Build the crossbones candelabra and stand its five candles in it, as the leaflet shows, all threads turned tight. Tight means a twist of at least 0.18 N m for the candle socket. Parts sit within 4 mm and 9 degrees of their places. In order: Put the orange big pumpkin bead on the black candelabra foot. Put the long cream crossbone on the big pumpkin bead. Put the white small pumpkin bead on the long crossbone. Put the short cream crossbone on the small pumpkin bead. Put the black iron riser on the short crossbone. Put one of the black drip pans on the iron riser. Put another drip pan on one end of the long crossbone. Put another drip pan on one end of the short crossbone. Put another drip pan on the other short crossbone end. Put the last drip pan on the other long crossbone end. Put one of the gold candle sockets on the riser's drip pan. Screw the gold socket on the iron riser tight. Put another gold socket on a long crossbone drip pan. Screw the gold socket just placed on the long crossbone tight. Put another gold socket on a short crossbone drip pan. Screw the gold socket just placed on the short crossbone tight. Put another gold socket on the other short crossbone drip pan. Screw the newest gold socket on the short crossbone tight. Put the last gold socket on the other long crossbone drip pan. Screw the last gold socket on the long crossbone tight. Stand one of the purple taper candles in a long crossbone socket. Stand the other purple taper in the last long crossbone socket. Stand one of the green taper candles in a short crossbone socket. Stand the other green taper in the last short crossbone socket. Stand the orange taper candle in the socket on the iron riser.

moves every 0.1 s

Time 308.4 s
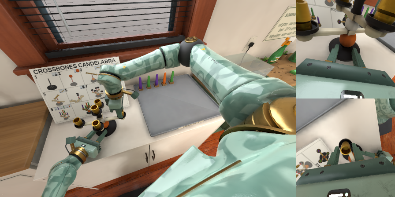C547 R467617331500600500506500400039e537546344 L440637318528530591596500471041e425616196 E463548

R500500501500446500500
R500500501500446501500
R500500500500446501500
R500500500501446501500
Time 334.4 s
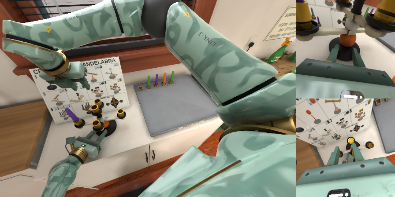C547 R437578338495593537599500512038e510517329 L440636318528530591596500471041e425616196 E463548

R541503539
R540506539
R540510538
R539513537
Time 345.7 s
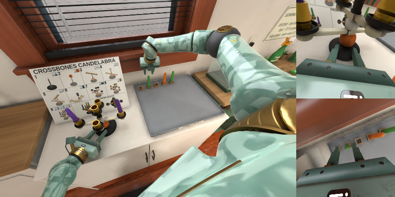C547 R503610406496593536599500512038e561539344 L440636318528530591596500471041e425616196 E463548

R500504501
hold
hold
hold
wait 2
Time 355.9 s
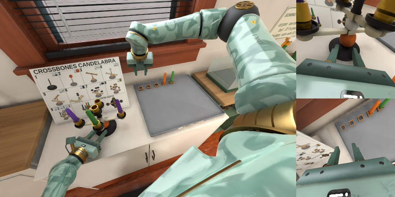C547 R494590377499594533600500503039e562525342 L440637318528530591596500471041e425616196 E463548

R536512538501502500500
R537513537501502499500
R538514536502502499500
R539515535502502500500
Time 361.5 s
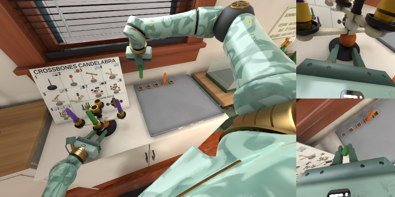C547 R490585381503592538600500494017e557525343 L440637318528530591596500471041e425616196 E463548

R454499469
R454500469
R455501469
R455502469
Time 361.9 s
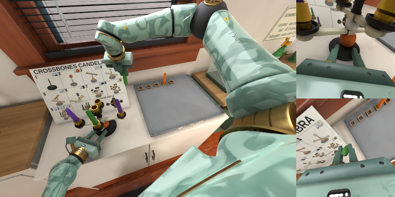C547 R472585369503592538600499494017e539523342 L440637318528530591596500471041e425616196 E463548

R454502469
R455503469
R456503470499500500500
R458503472
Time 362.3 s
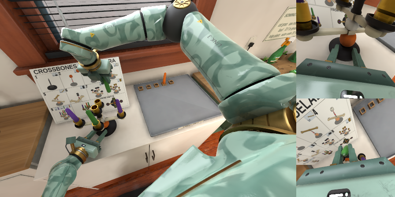C547 R450586353503593538600499494017e519523336 L440637318528530591596500471041e425616196 E463548

R469502480
R482501488
R492501495
R496501498
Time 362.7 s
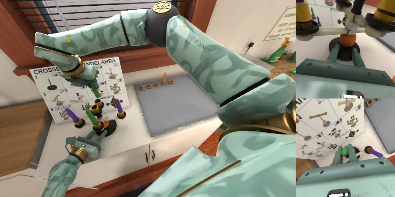C547 R440587347503593538600499494017e509524331 L440637318528530591596500471041e425616196 E463548

hold
R499500500
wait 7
R500500501
hold
hold
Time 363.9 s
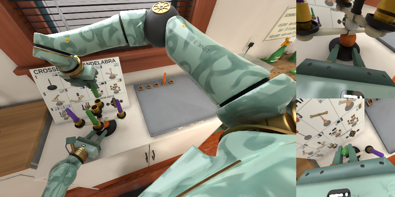C547 R440587347503593538600499494017e509524331 L440637318528530591596500471041e425616196 E463548

R500501497
R500502493500500501500
R500503491
R500506491
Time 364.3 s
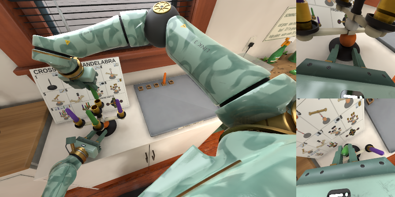C547 R440587345502593538600500494017e509524331 L440637318528530591596500471041e425616196 E463548

R500508495
R500510499
R500511501
R500512501
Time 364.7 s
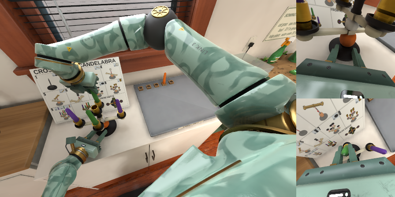C547 R440591343502593538600500494017e509526331 L440637318528530591596500471041e425616196 E463548

R499512500
R499510500
R500505501
hold
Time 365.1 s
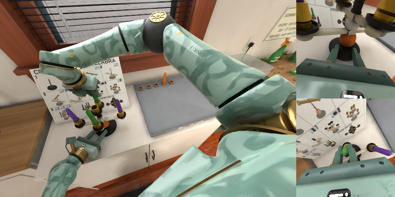C547 R439595343502592538600500494017e508528332 L440637318528530591596500471041e425616196 E463548

hold
R500502501499500500521
hold
hold
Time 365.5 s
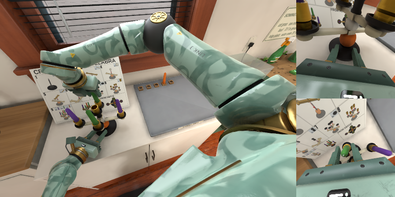C547 R439595343502593537600501494039e508529332 L440637318528530591596500471041e425616196 E463548

hold
R500496501 L500506499
R500488501 L500501498
R503476505 L499496494
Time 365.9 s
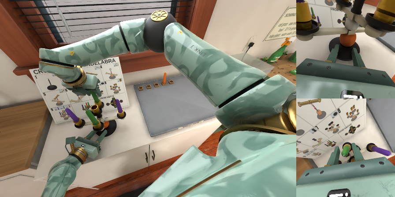C547 R440593342502593537600501494038e509527331 L440637317528531591596500471040e425616195 E463548

R508463512501499500500 L497491488
R514463522 L495486481499501500500
R521473534500498500500 L494482473498503501500
R526485542e530497514 L494477473495506502500
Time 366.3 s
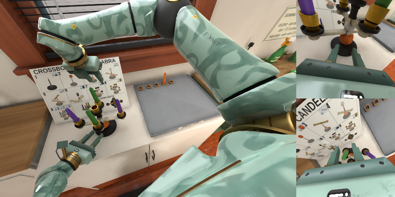C547 R444580350501593538600501495038e517519334 L438632311529533590595500470040e422615188 E463548

R530494544500498499500 L497471479492511503500
R532499544501498499500 L498469482491515504500
R534503541501498500500 L498472482490516504500
R537508537500498500500 L498478481490516505500
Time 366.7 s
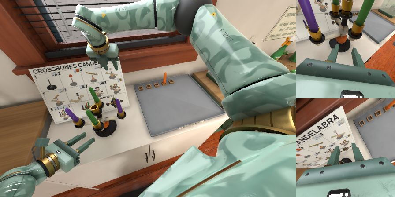C547 R460578370500593537600500499038e531520339 L437618300543547577587500451040e406605187 E463548

R540512534500498500500 L496482481491516506500
R541516530500498500500 L495485480491517506500
R542519526501498500500 L495487480491517507500
R543520525501498500500 L494487480492516508500
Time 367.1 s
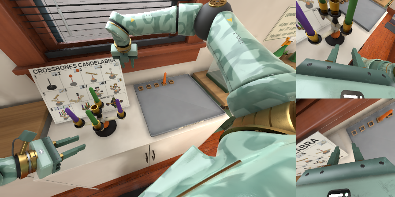C547 R478584384499593537600500503038e547524342 L435612292554561558573500432040e393593190 E463548

R543520525500498500500 L494487480492516508500
R543520525500498500500 L494486480492516508500
R543520524500498500500 L493487480493516509500
R543520524500498500500 L492487481494516509500
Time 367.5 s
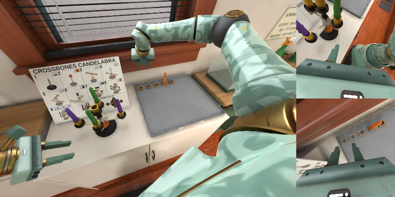C547 R497594395497593537600501506038e562530343 L431606283556573538556501417040e385582193 E463548

R543520525 L493487481494516509500
R543520525501498499500 L494489484495514508500
R543520524 L495492489497510506500
R543519524500498500500 L497495494498505503500
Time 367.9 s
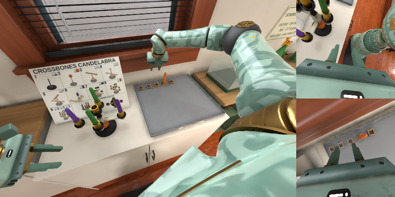C547 R516603406497593537600500509038e573536341 L429601277553582523538501408040e381575197 E463548

R542519524500498500500 L499498498499502501500
R534515519
R522510512501499500500
R512505506
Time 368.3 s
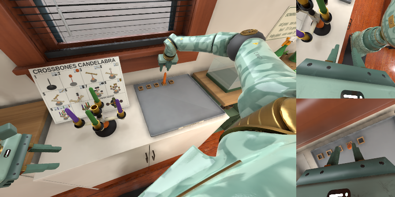C547 R529609413496593537599500511038e577540339 L428601276553582521537500407040e381574197 E463548

R506502503
R503501502
hold
hold
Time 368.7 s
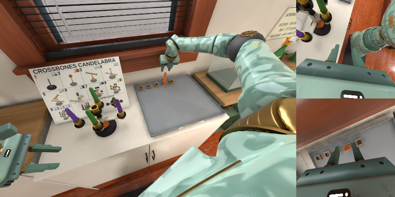C547 R532611415495593537599500512038e578541339 L428601276553582521537500407040e381574197 E463548

hold
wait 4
R501498498
hold
hold
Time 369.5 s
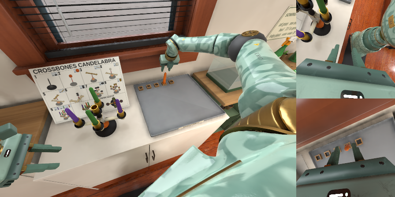C547 R532610414495593537599500512038e578541339 L428601276553582521537500407040e381574197 E463548

hold
R500509499
R500519498
R501525498
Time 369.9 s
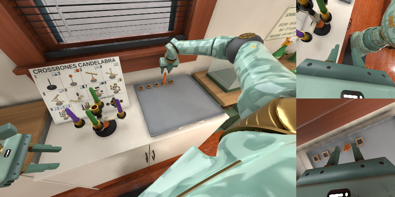C547 R532614414495593537599500512038e578543340 L428601276553582521537500407040e381574197 E463548

R501526498
R500521498
R500515499
R500509499
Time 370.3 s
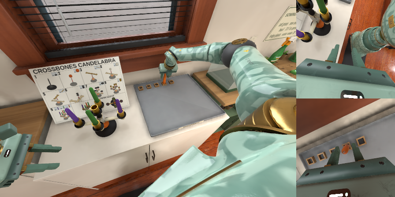C547 R532625414495593537599500512038e576547340 L428601276553582521537500407040e381574197 E463548

R500505499
R500502500
hold
hold
hold
